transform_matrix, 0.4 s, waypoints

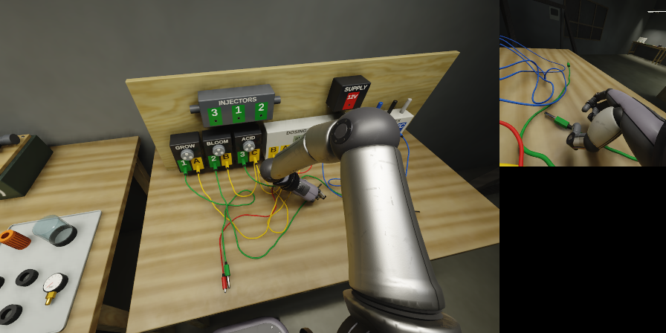R 471 -309 41, 36 -50 -79, -82 -57 0, 15, tips 14 21 90, 14 59 92, 5 37 62, -9 34 55. Base. Head -12 48. Camera 128 -17 603, 66 -14 -74, -21 -98 0
matrix: 0.451 -0.818 0.357 0.471 -0.647 -0.575 -0.501 -0.309 0.615 -0.005 -0.788 0.041; gripper: 0.015; thumb: 0.014 0.021 0.090; index: 0.014 0.059 0.092; middle: 0.005 0.037 0.062; ring: -0.009 0.034 0.055
base: 0.000 0.000 0.000
head: -0.209 0.836

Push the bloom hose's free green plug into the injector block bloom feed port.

matrix: 0.446 -0.824 0.348 0.486 -0.647 -0.566 -0.511 -0.330 0.618 0.003 -0.786 0.009; ring: -0.009 0.034 0.056
